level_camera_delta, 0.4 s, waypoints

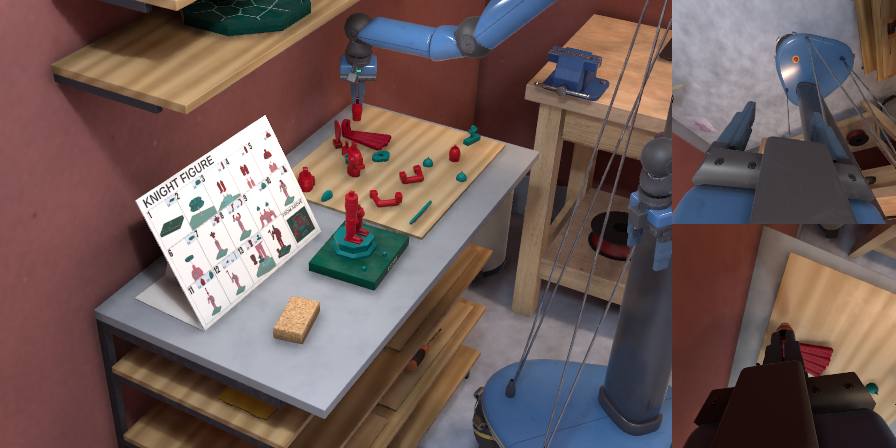R 64 1207 2343, 0 98 21, 100 0 -2, 8. L 633 1160 1584, 7 100 2, -34 1 94, 78. Base. Camera 2170, 0 57 82, 100 -1 0

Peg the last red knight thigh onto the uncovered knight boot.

R528456363500468500492 L500500499 B500500500
